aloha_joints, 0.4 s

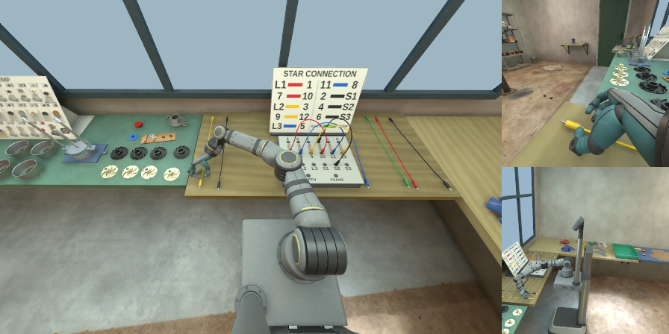R joints 0 97 85 58 -37 74 -29, 365 380 23, -72 -1 -69, -1 100 0, 17, tips 14 19 90, 14 60 91, 5 37 62. Torso joints 526. Base. Head 0 57. Camera 10 159 665, 54 0 -84, 0 -100 0
[0.002, 1.701, 1.485, 1.004, -0.639, 1.296, -0.513, 0.21, 0.014, 0.019, 0.090, 0.014, 0.060, 0.091, 0.005, 0.037, 0.062, 0.526, 0.000, 0.000, 0.000, -0.002, 0.999]

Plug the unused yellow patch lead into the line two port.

[0.023, 1.718, 1.469, 1.041, -0.641, 1.281, -0.518, 0.21, 0.014, 0.019, 0.090, 0.014, 0.060, 0.091, 0.005, 0.036, 0.063, 0.526, 0.000, 0.000, 0.000, -0.003, 0.999]
